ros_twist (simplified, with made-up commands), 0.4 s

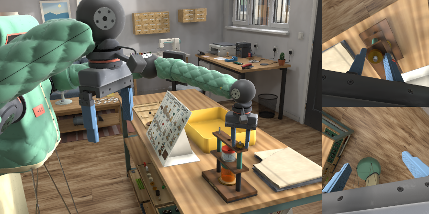R 587 -654 520, 0 0 -100, -43 -90 0, 110. L 968 -181 233, 0 0 -100, -92 38 0, 38. Base. Camera 707 -1216 742, -3 95 -32, 100 2 -5

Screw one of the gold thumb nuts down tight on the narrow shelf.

right_twist: {linear: {x: 0.000, y: 0.000, z: 0.000}, angular: {x: 0.00, y: 0.00, z: 0.00}}
right_gripper: {position: 0.110}
left_twist: {linear: {x: 0.001, y: -0.001, z: -0.002}, angular: {x: -0.01, y: -0.01, z: -0.04}}
left_gripper: {position: 0.020}
cmd_vel: {linear: {x: 0.000, y: 0.000}, angular: {z: 0.000}}
